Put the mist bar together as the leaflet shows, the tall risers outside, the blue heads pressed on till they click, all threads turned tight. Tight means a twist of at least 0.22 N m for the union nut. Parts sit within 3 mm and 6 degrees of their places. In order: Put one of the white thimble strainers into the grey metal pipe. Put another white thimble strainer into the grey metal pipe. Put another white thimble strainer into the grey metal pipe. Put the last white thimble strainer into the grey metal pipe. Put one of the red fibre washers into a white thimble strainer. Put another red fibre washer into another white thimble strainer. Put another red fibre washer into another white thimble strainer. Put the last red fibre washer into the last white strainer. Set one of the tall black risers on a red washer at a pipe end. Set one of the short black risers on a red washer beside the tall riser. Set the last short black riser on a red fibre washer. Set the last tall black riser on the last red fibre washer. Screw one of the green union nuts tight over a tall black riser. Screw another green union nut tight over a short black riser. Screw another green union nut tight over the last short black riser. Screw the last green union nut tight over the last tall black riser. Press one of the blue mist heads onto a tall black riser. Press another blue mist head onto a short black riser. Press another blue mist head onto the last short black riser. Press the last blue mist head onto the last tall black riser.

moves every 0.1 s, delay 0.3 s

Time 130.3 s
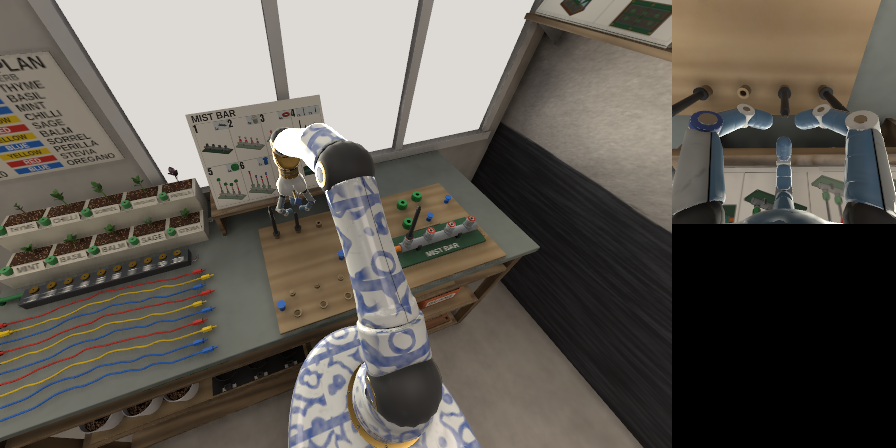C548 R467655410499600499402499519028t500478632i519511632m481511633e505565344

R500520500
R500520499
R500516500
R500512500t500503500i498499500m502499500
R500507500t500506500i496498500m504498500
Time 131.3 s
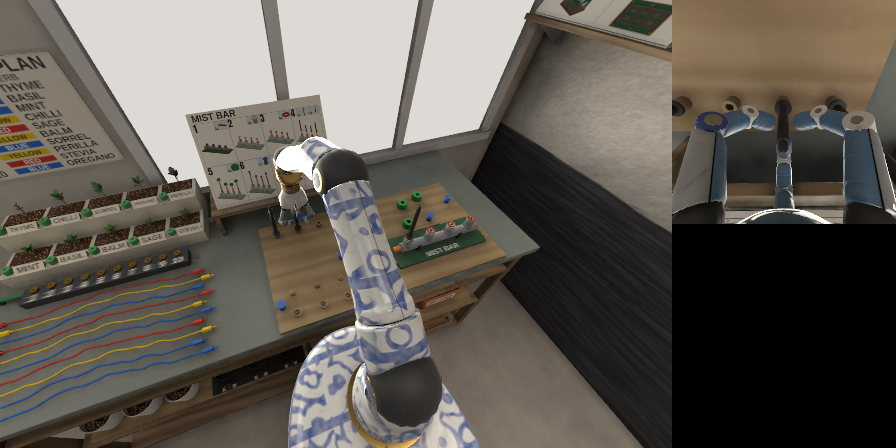C548 R466670410499600499402499519020t500483632i516509632m484509633e504570347

Rt500504500i496498500m504497500
Rt500502500i496497500m502499500
Rt500501499i498499498m503499498
Rt500503497i495497495m506497495
Rt500506495i492495493m509495493
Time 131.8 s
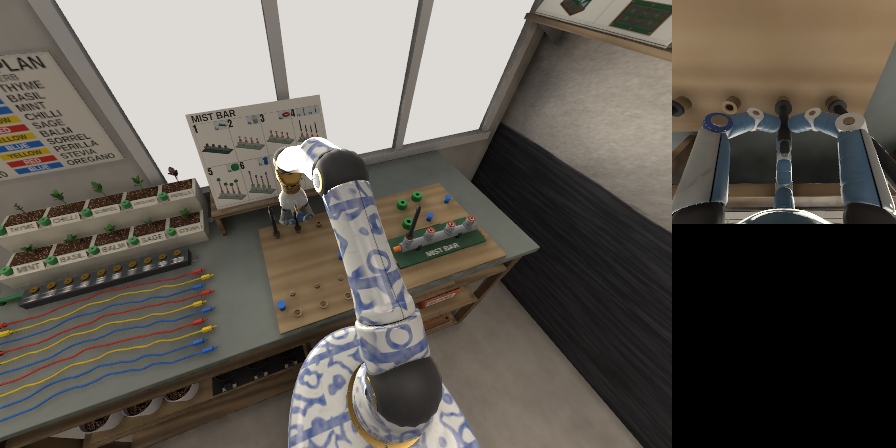C548 R466669410499600499402499519010t500487633i511507633m489506633e504570347

hold
R500499500
R500495500
R500491500
R500485500
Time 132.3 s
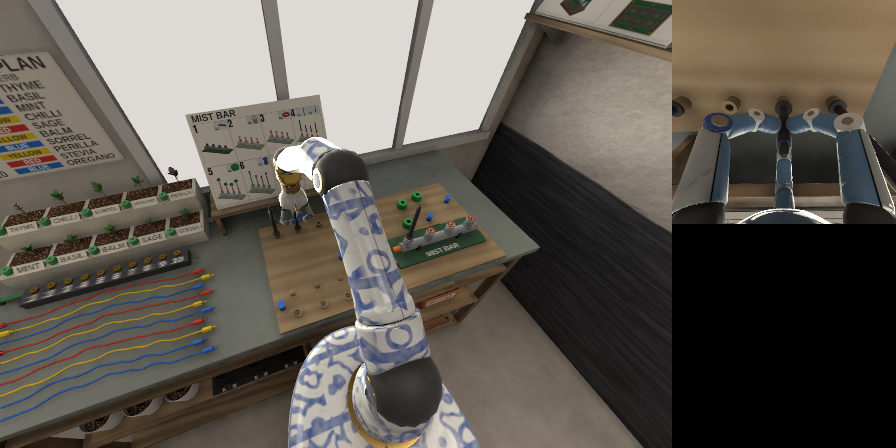C548 R466669410499600499402499519008t500488632i510506632m490506632e504570347

R502480499
R511476498
R521475497
R532472496
R540470494
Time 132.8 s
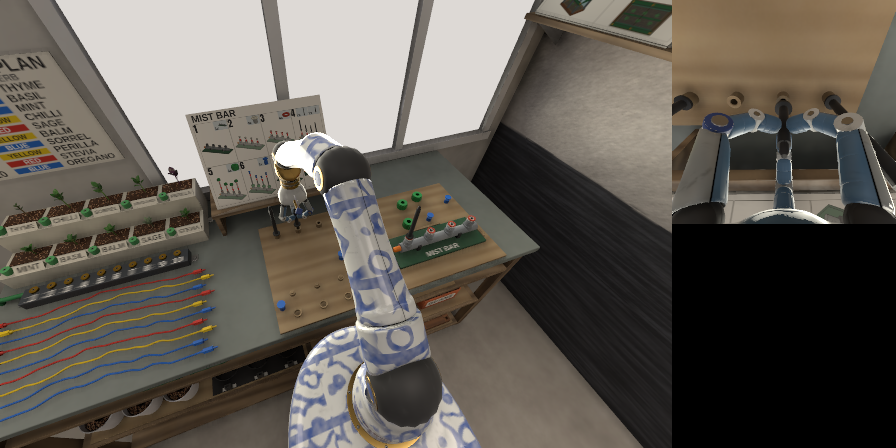C548 R467662410499600500402499518008t500488632i510506632m490506632e506565344

R545469493
R547470493499501499500
R547471494
R548472494
R548473493
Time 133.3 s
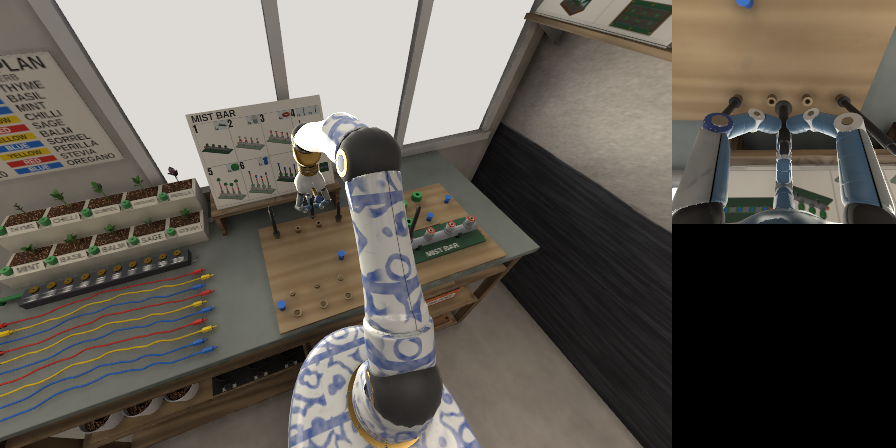C548 R486647407498600500402498519008t500488632i510506632m490506632e517552336

R548474493
R549475493
R550476493
R550478493
R551480493
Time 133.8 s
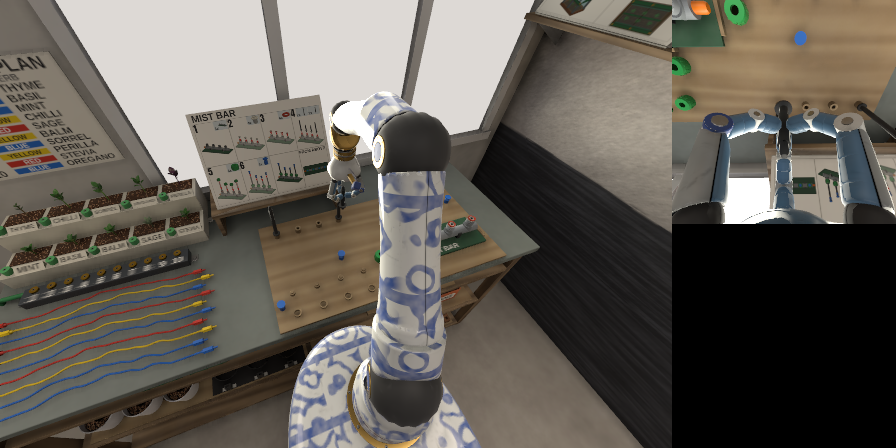C548 R511633404499600500402499519008t500488632i510506632m490506632e528544327

R552482493
R552484493
R553488492
R554492493
R554498493
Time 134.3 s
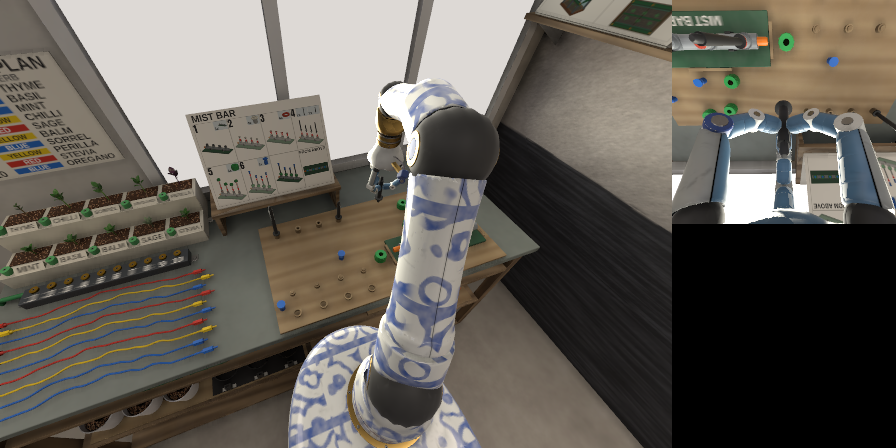C548 R541621400499600500402499519008t500488632i510506632m490506632e537540320

R553506493
R549518493
R542530494
R531540496
R520544497
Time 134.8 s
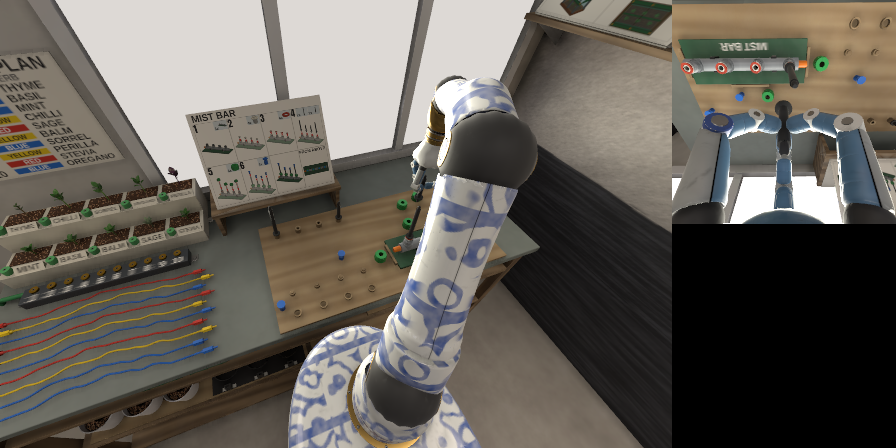C548 R566621397499600500402499519008t500488632i510506632m490506632e546542320

R510539498
R504529499500500499500
R501516500
hold
hold
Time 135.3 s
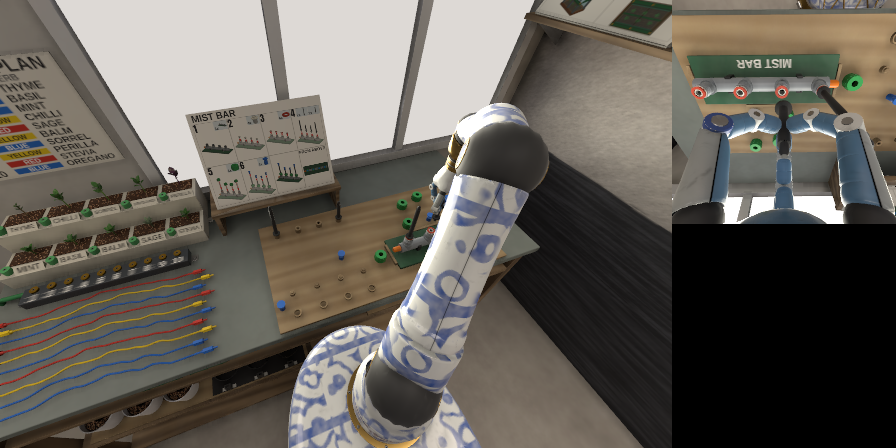C548 R578643395499600499402499519008t500488632i510506632m490506632e552547325

hold
hold
R500504500500500501500
R500508501
R500511501
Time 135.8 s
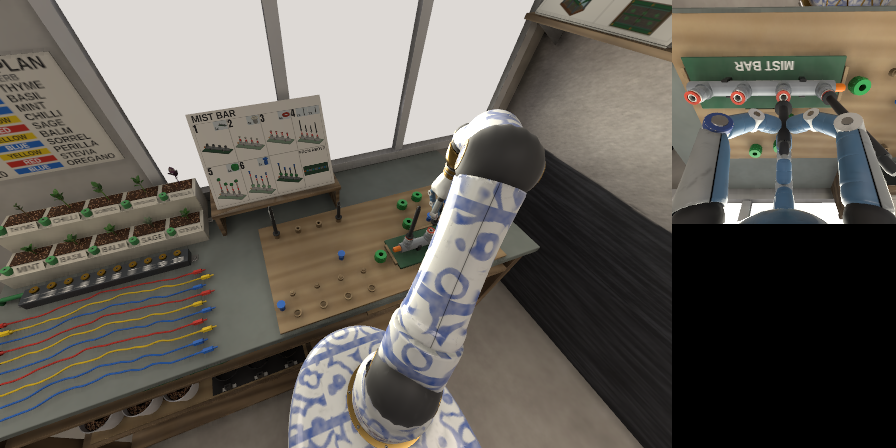C548 R578644395499600499402499519008t500488632i510506632m490506632e552548325

R500511501
R500510500
R500507500t500505497i492497495m507494494
R500506500
R500506500
